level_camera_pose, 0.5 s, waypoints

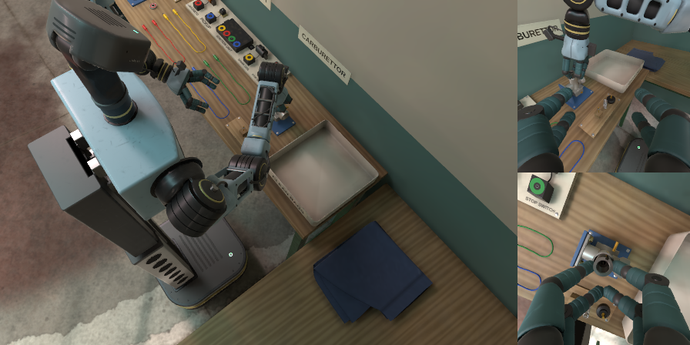R 58 1085 738, 10 98 19, 88 0 -47, 18, tips 19 -18 131, 19 17 131, -19 6 127, -19 -7 127. L -163 987 706, 87 41 -28, -30 0 -95, 79, tips 19 48 131, 19 -48 131, -19 -48 131, -19 48 131. Base. Camera 2074, 0 91 40, 100 0 0
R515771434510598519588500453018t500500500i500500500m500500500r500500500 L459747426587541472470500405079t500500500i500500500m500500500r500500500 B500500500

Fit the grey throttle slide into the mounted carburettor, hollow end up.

R514771434510598520589500454039t500488500i500512501m500517503r500483503 L459747426587541472470500405080
